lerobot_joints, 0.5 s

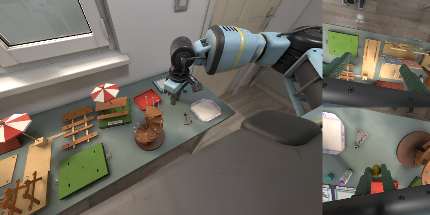R joints 124 51 -98 115 -87 86 -142, 460 -233 152, 1 0 -100, -43 90 0, 21. L joints 40 113 5 130 119 -89 38, 324 389 291, 0 0 -100, 0 100 0, 110. Torso joints 403. Base. Head -26 51. Camera 183 -33 522, 56 -27 -78, -43 -90 0
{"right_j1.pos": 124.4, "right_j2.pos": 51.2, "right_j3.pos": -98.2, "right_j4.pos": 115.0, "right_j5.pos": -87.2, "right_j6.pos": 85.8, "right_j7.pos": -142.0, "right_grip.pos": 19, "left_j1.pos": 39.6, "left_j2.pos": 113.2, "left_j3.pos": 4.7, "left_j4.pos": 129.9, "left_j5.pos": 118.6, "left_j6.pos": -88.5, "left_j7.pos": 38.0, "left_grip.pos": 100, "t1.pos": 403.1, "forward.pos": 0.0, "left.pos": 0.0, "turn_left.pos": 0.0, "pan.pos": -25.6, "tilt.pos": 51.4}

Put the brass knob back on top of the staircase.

{"right_j1.pos": 132.2, "right_j2.pos": 42.5, "right_j3.pos": -90.1, "right_j4.pos": 114.0, "right_j5.pos": -75.8, "right_j6.pos": 94.5, "right_j7.pos": -151.3, "right_grip.pos": 11, "left_j1.pos": 39.8, "left_j2.pos": 113.1, "left_j3.pos": 4.6, "left_j4.pos": 129.8, "left_j5.pos": 118.7, "left_j6.pos": -88.6, "left_j7.pos": 37.9, "left_grip.pos": 100, "t1.pos": 402.6, "forward.pos": -0.1, "left.pos": -0.1, "turn_left.pos": 0.0, "pan.pos": -25.6, "tilt.pos": 51.4}
